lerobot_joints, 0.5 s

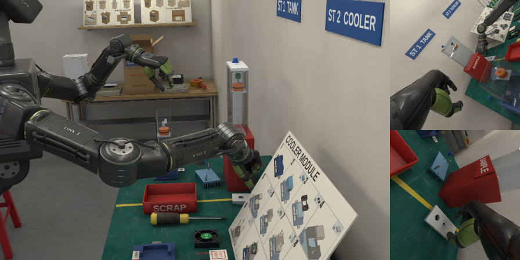R joints 65 40 -62 62 88 -51 -67, 663 -268 830, 40 -15 -91, 35 94 0, 20, tips 15 23 124, 15 72 126, 7 43 74, -10 40 66, -21 39 60. L joints 56 46 -28 116 69 -71 -5, 519 155 1053, 43 -15 -89, -55 74 -39, 16, tips 15 -25 124, 15 -68 125, 6 -44 75, -10 -40 66, -22 -39 59. Torso joints 355. Base. Camera 176 -1364 1389, 27 91 -31, 96 -29 -3
{"right_j1.pos": 65.5, "right_j2.pos": 40.3, "right_j3.pos": -62.1, "right_j4.pos": 62.4, "right_j5.pos": 88.3, "right_j6.pos": -51.5, "right_j7.pos": -67.4, "right_grip.pos": 20, "right_thumb_x.pos": 15.1, "right_thumb_y.pos": 22.6, "right_thumb_z.pos": 124.1, "right_index_x.pos": 15.1, "right_index_y.pos": 71.5, "right_index_z.pos": 125.6, "right_middle_x.pos": 6.7, "right_middle_y.pos": 42.9, "right_middle_z.pos": 73.5, "right_ring_x.pos": -9.8, "right_ring_y.pos": 40.1, "right_ring_z.pos": 66.0, "right_little_x.pos": -21.5, "right_little_y.pos": 38.6, "right_little_z.pos": 59.7, "left_j1.pos": 56.4, "left_j2.pos": 45.6, "left_j3.pos": -28.3, "left_j4.pos": 115.5, "left_j5.pos": 68.6, "left_j6.pos": -71.0, "left_j7.pos": -4.7, "left_grip.pos": 17, "left_thumb_x.pos": 14.8, "left_thumb_y.pos": -25.3, "left_thumb_z.pos": 124.2, "left_index_x.pos": 14.9, "left_index_y.pos": -68.4, "left_index_z.pos": 125.0, "left_middle_x.pos": 6.4, "left_middle_y.pos": -43.9, "left_middle_z.pos": 74.6, "left_ring_x.pos": -10.1, "left_ring_y.pos": -40.1, "left_ring_z.pos": 66.3, "left_little_x.pos": -21.7, "left_little_y.pos": -39.3, "left_little_z.pos": 59.3, "t1.pos": 355.0, "forward.pos": 0.0, "left.pos": 0.0, "turn_left.pos": 0.0}

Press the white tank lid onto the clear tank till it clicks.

{"right_j1.pos": 62.2, "right_j2.pos": 38.8, "right_j3.pos": -61.6, "right_j4.pos": 60.1, "right_j5.pos": 88.2, "right_j6.pos": -48.3, "right_j7.pos": -70.3, "right_grip.pos": 43, "right_thumb_x.pos": 15.1, "right_thumb_y.pos": 7.8, "right_thumb_z.pos": 124.1, "right_index_x.pos": 15.1, "right_index_y.pos": 85.2, "right_index_z.pos": 125.6, "right_middle_x.pos": 6.6, "right_middle_y.pos": 43.4, "right_middle_z.pos": 72.9, "right_ring_x.pos": -9.8, "right_ring_y.pos": 40.2, "right_ring_z.pos": 65.7, "right_little_x.pos": -20.9, "right_little_y.pos": 38.7, "right_little_z.pos": 59.0, "left_j1.pos": 56.4, "left_j2.pos": 45.6, "left_j3.pos": -28.3, "left_j4.pos": 115.5, "left_j5.pos": 68.6, "left_j6.pos": -71.0, "left_j7.pos": -4.7, "left_grip.pos": 16, "left_thumb_x.pos": 14.6, "left_thumb_y.pos": -24.9, "left_thumb_z.pos": 123.8, "left_index_x.pos": 14.7, "left_index_y.pos": -68.7, "left_index_z.pos": 125.1, "left_middle_x.pos": 6.3, "left_middle_y.pos": -43.9, "left_middle_z.pos": 74.6, "left_ring_x.pos": -10.1, "left_ring_y.pos": -40.1, "left_ring_z.pos": 66.4, "left_little_x.pos": -21.5, "left_little_y.pos": -39.3, "left_little_z.pos": 59.3, "t1.pos": 355.0, "forward.pos": 0.0, "left.pos": 0.0, "turn_left.pos": 0.0}
